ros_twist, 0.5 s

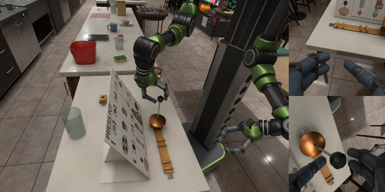R 536 98 191, -48 32 -82, -67 47 58, 37, tips 0 -27 145, 12 26 147, -12 27 146. L 377 370 91, 80 -19 -57, -24 -97 0, 24, tips 0 21 146, 12 -20 147, -12 -20 146. Base. Camera 885 546 642, -41 -67 -62, -88 48 5

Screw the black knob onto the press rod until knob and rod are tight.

right_twist: {linear: {x: 0.003, y: 0.007, z: 0.001}, angular: {x: 0.01, y: 0.01, z: 1.41}}
right_gripper: {position: 0.028}
right_thumb: {thumb_x: 0.000, thumb_y: 0.006, thumb_z: 0.000}
right_index: {index_x: 0.000, index_y: -0.011, index_z: 0.000}
right_middle: {middle_x: 0.000, middle_y: -0.007, middle_z: 0.000}
left_twist: {linear: {x: 0.000, y: 0.000, z: 0.000}, angular: {x: 0.00, y: 0.00, z: 0.00}}
left_gripper: {position: 0.024}
left_thumb: {thumb_x: 0.000, thumb_y: 0.000, thumb_z: 0.000}
left_index: {index_x: 0.000, index_y: 0.000, index_z: 0.000}
left_middle: {middle_x: 0.000, middle_y: 0.000, middle_z: 0.000}
cmd_vel: {linear: {x: 0.000, y: 0.000}, angular: {z: 0.000}}
